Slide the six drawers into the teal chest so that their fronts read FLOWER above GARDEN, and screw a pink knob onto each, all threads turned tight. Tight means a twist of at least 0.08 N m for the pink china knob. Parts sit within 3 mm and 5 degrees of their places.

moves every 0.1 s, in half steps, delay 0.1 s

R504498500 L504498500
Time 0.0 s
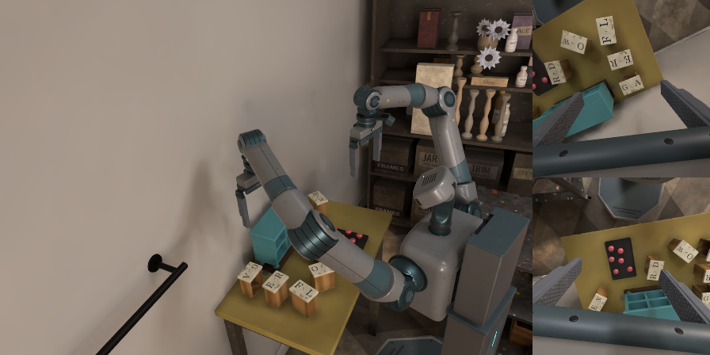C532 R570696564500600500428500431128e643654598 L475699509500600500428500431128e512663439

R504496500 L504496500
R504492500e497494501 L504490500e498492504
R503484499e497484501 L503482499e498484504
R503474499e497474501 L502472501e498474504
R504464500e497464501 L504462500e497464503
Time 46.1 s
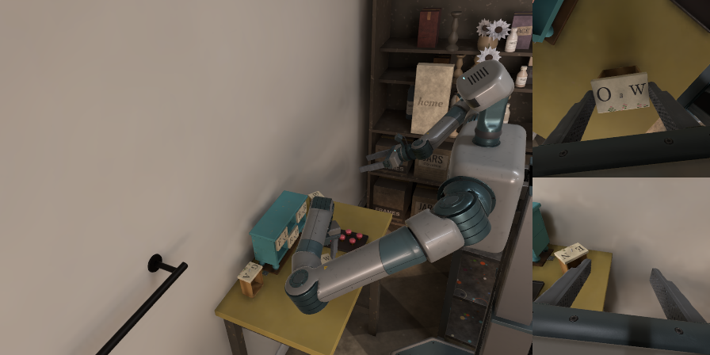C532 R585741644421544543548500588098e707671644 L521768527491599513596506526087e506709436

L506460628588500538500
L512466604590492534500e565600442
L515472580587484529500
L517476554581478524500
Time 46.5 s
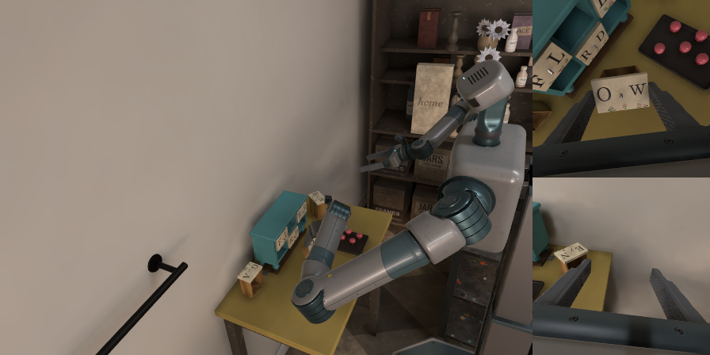C532 R585741644421544543548500588098e707671644 L521763547472579554594512531087e514722429

L515480537573470521500
L514486523566462523500
L510490513560456522500
L505494504552450526500
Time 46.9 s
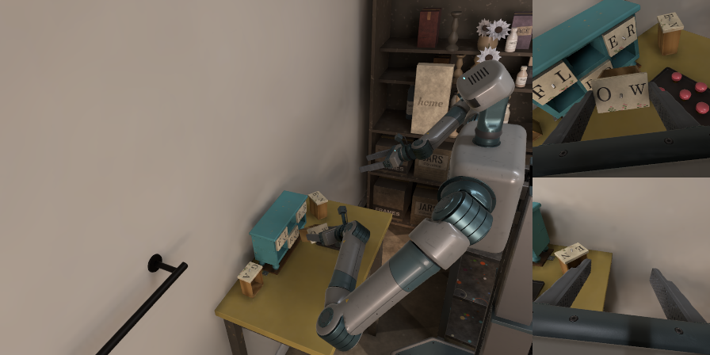C532 R585741643421544543548500588098e707671644 L524760554453549574586506550087e533742424

L499496497547444528500
L490500498541440532500
L484500502536440534500
L477500508529450534500
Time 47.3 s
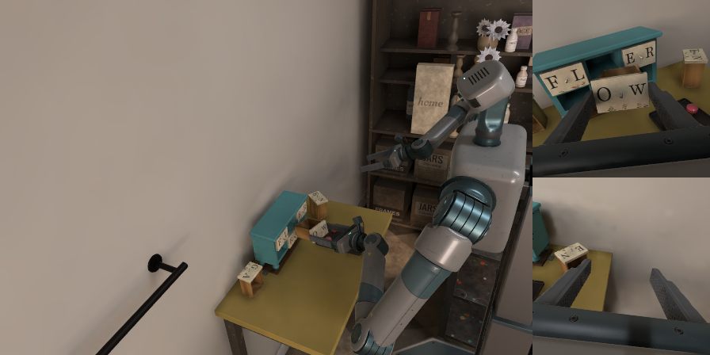C532 R585741644421544543548500588098e707671644 L522760555427521565567502575087e556759431

L474500515522460531500
L478498512515474521500
L485498509
L492498503
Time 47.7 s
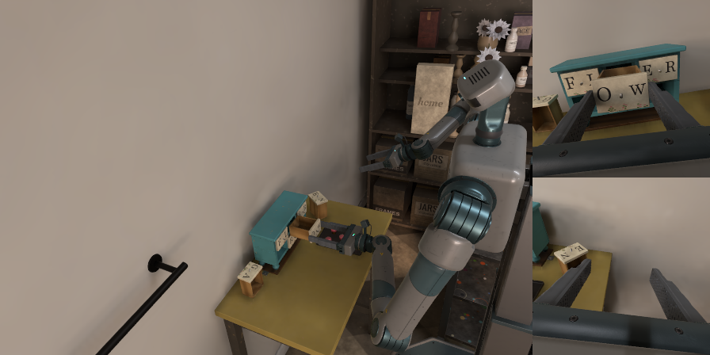C532 R585741644421544543548500588098e707672644 L518760557412501548548501588087e566764441

hold
L499498497502500501500
L501498498
hold
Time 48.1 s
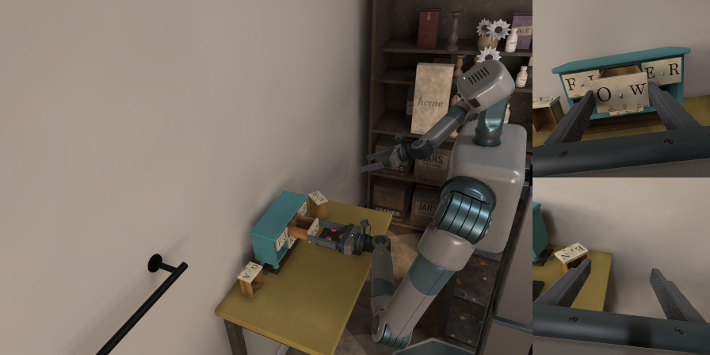C532 R585741643421544543548500588098e707672644 L518760558412501548548500588087e566764441

hold
L500498500
L498498499502500501500
L493498501
L488498504
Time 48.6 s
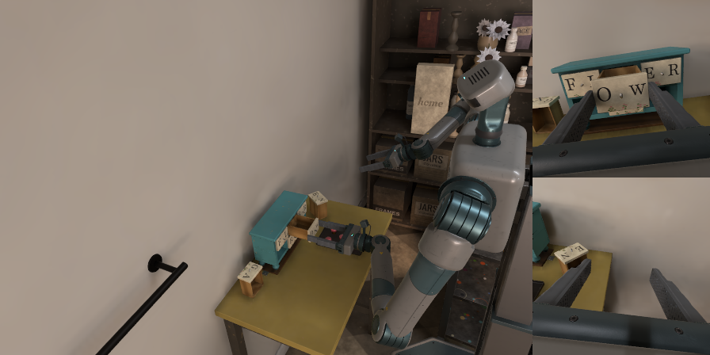C532 R585741644421544543548500588098e707672644 L518760558412500548548500588087e566764442

L482498508
L477498510
L469498513
L460498518
